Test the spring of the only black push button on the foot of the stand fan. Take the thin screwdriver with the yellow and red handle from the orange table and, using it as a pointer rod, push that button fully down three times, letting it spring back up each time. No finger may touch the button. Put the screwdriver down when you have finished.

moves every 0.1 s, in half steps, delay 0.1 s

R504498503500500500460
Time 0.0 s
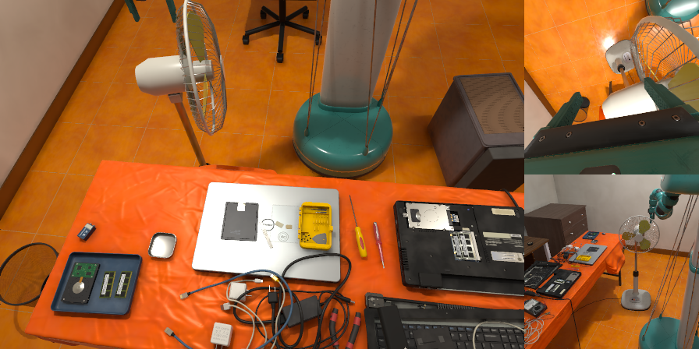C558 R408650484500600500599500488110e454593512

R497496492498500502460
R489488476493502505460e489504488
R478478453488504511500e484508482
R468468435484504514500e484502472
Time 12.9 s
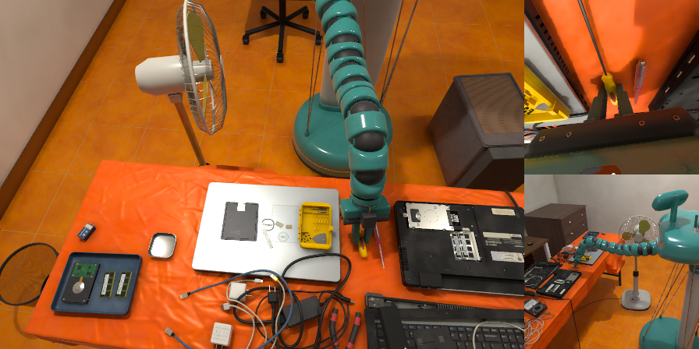C558 R551712327503591458600501508018e549658409

R500492502
R502480502
R503460505
R509440511502500498500
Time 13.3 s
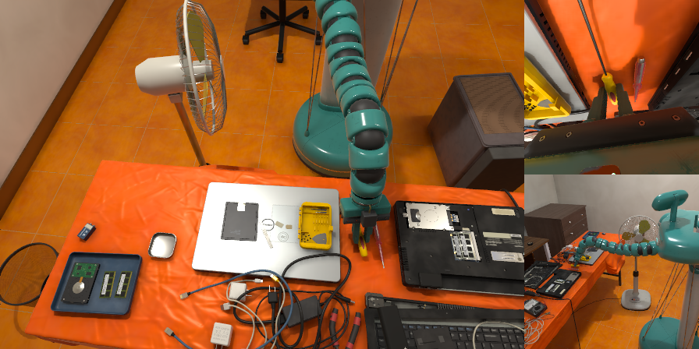C558 R551709327503591458600501508018e549656410

R522426517503496496500
R543416522501494496500
R567420527499492494500
R585430528495490493500
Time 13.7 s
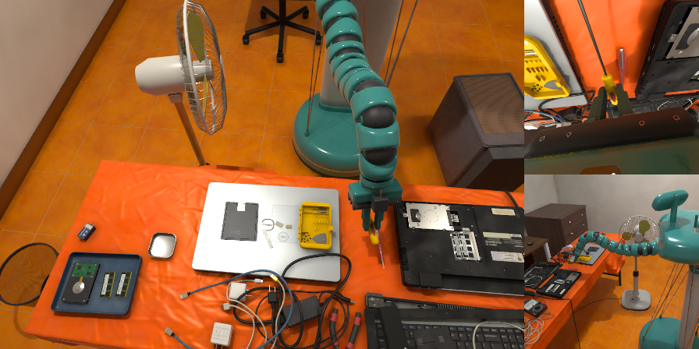C558 R558693331507590458599497512018e551652411

R597446525491488493500
R605460526489488492500
R609466527487488492500
R611478531487486492500
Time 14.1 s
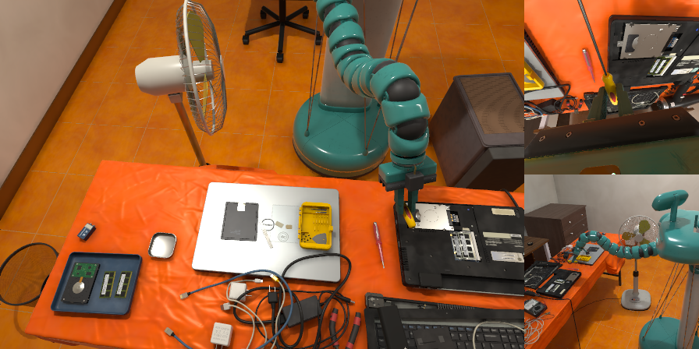C558 R579684337515586452598494520018e560654416

R612486535485484492500
R607492543481484491500
R600494552479484491500
R594500563477484493500
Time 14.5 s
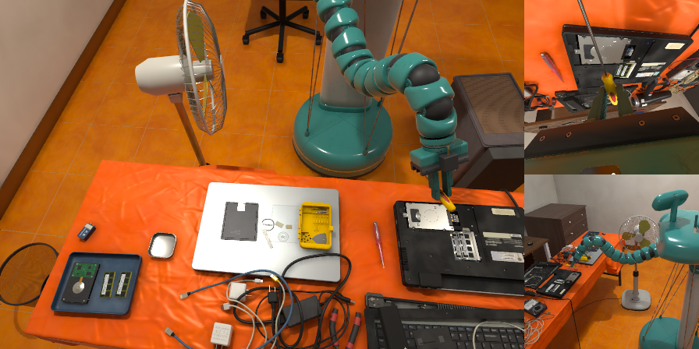C558 R600682346526578443595491531018e570665424

R583502572477484493500
R574512583479482493500
R561522589480482495500
R548530593482482498500
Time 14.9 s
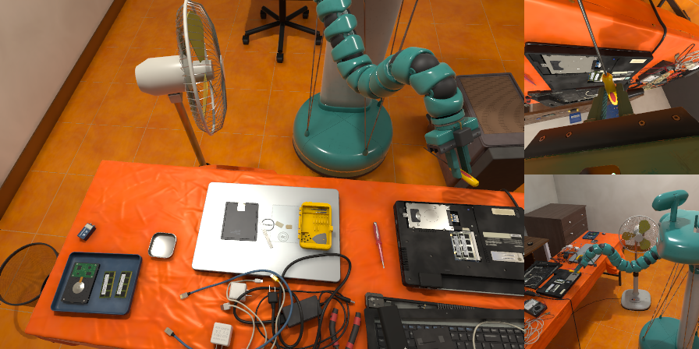C558 R615684363537567435590493544018e577681438

R536538594484482498500
R526548594488482500500
R518558589488484500500
R513568584488484500500
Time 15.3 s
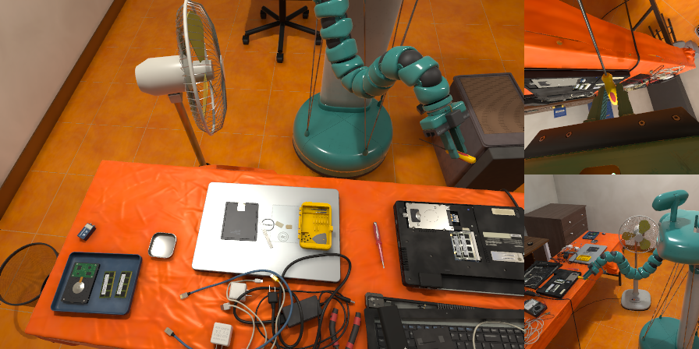C558 R620694382545560434584498555018e576698455

R506570572490484499500
R504566557490486497500
R503550537492490497500
R501528520
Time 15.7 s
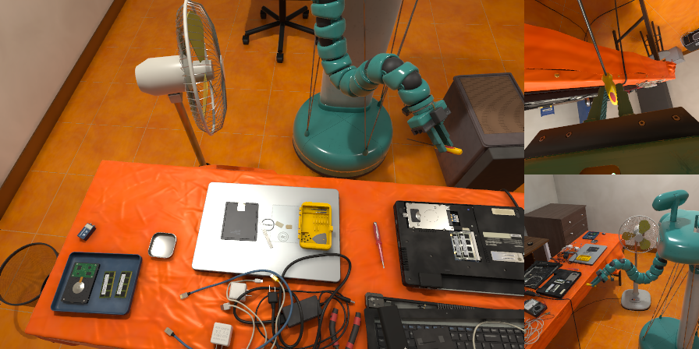C558 R621707394552555434578501562018e569712469

hold
hold
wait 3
R500500500
hold
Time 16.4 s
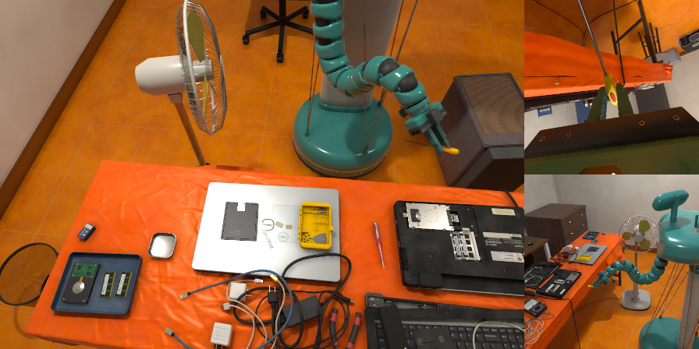C558 R620708394552554434578501563018e569713470

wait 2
R502500502
R502506502e496508497
R502516502e494518497
R502526500e498528500
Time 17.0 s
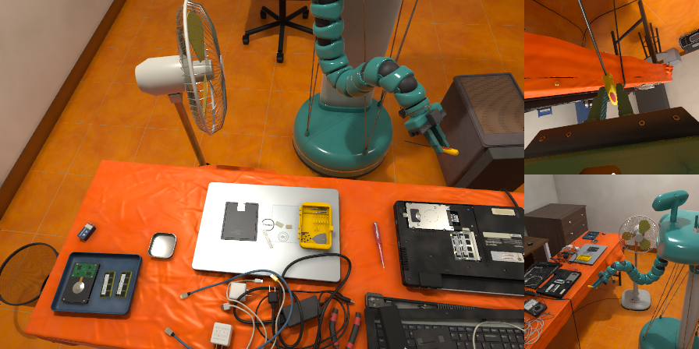C558 R620710394552554434578501563018e568715470

R502532500e500536500
R500540502e500544500
R500548502e500550502
R500556502e497554506
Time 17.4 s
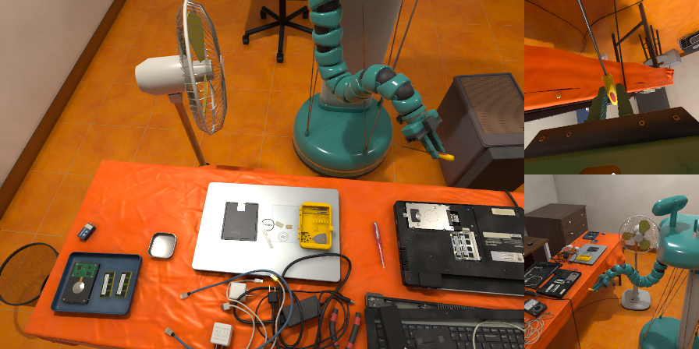C558 R620718394552554434578501563018e568723470

R502556502e497552506
R502546502e498546502
R502542502e500544502
R500540500e500542500
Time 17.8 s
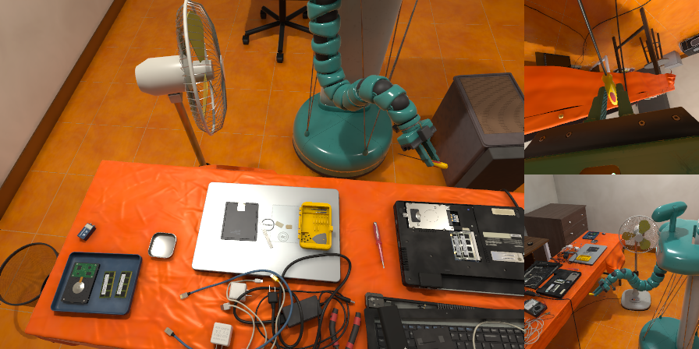C558 R620729394552554434578501563018e568733470

R500542500e500544500
R502544502e500546500
R502546502e500548502
R502542502e500544500
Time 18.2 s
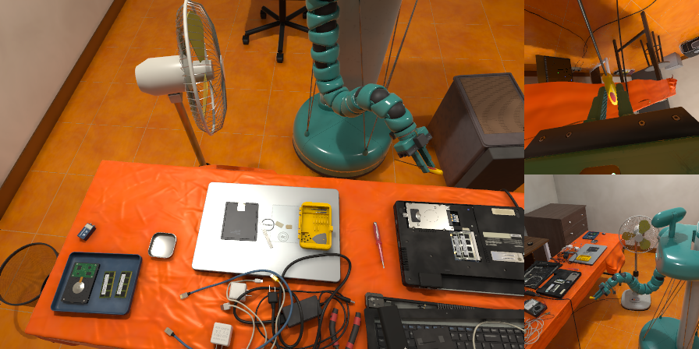C558 R620739394552554434578501563018e568743470

R500542502e500544500
R500544502e500546502
R502542500e500544500
R502542500e500544500
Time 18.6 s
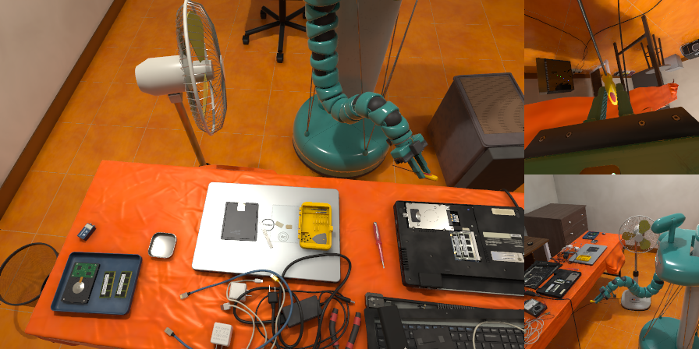C558 R620748394552554434578501563018e568752470

R502544502e500544500
R500540502e500544500
R500542500e500544500
R500542500e500544500
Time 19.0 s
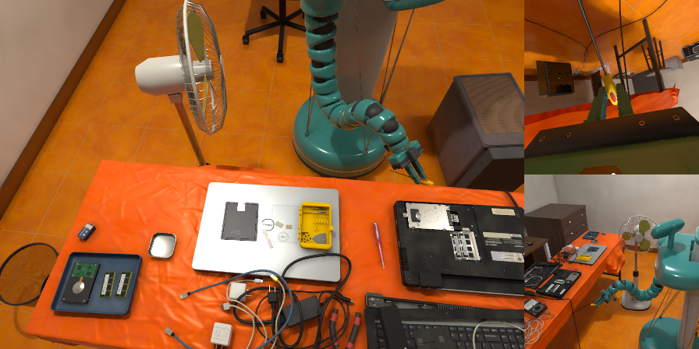C558 R620757394552554434578501563018e568761470

R502544502e498544502
R502540502e500542500
R502540502e500544500
R500542500e500546500
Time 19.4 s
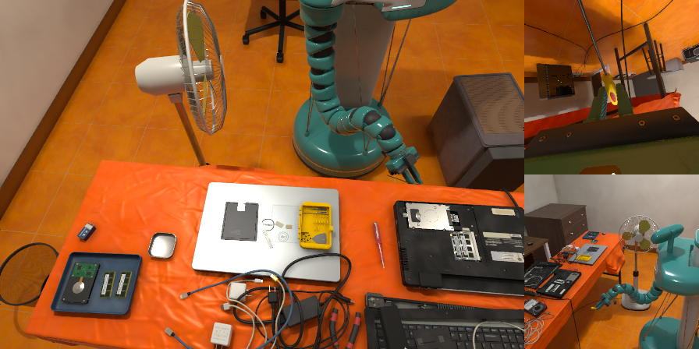C558 R620766394552554434578501563018e568770470

R500544500e500546500
R502540500e500544500
R502532502e503538496
R500524502e503530496
